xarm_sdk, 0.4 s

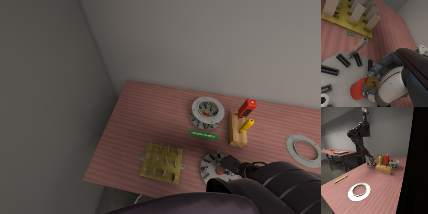R 185 -327 71, 0 0 -100, 86 52 0, 18, tips 14 23 104, 20 52 105, 6 55 105, -8 33 50, -18 33 45. Base. Head -14 56. Camera 116 -21 798, 54 -13 -83, -23 -97 0
arm.set_servo_cartesian([185.4, -326.5, 70.6, -180.0, -0.3, 121.1])
arm.set_gripper_position(192)
arm.move_thumb(13.7, 22.9, 104.2)
arm.move_index(19.8, 52.3, 104.7)
arm.move_middle(6.1, 55.1, 104.9)
arm.move_ring(-7.8, 33.3, 50.0)
arm.move_little(-17.6, 33.3, 45.0)
base.move(0.0, 0.0, 0.0)
head.move(-13.5, 56.5)

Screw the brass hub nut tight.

arm.set_servo_cartesian([187.0, -329.9, 71.9, -180.4, 0.0, 65.3])
arm.set_gripper_position(33)
arm.move_thumb(13.8, 45.7, 95.0)
arm.move_index(18.3, 42.2, 101.2)
arm.move_middle(5.0, 44.7, 100.2)
arm.move_ring(-8.8, 34.3, 47.4)
arm.move_little(-17.6, 34.3, 43.0)
base.move(0.1, 0.1, 0.0)
